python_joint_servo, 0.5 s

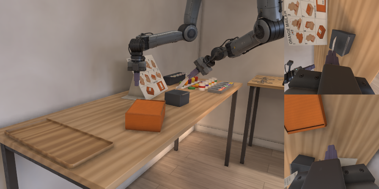R joints -1 7 -7 85 -49 -81 -12, 386 -188 148, 0 0 -100, 93 -37 0, 0. L joints -16 4 -91 81 45 -22 -94, 67 -199 183, 49 -56 -67, -43 51 -74, 0. Torso joints 774. Base. Camera 621 1049 402, -20 -95 -24, -98 21 2
right.servo_j([-0.009, 0.117, -0.128, 1.489, -0.861, -1.416, -0.202])
right.gripper.move(0.000)
left.servo_j([-0.281, 0.076, -1.583, 1.417, 0.790, -0.376, -1.635])
left.gripper.move(0.000)
torso.move(0.774)
base.move(0.000, 0.000, 0.000)

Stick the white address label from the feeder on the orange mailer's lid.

left.servo_j([-0.254, 0.161, -1.517, 1.547, 0.784, -0.448, -1.617])
